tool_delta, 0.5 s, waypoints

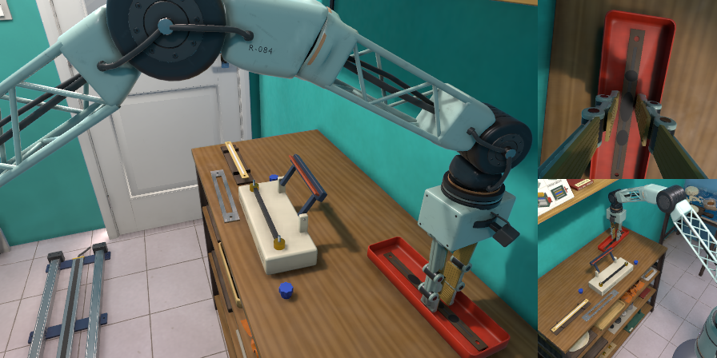R 323 585 517, 0 100 0, -92 0 -39, 29. Camera 613, -1 52 85, 100 2 0

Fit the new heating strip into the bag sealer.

R493507453503501500500
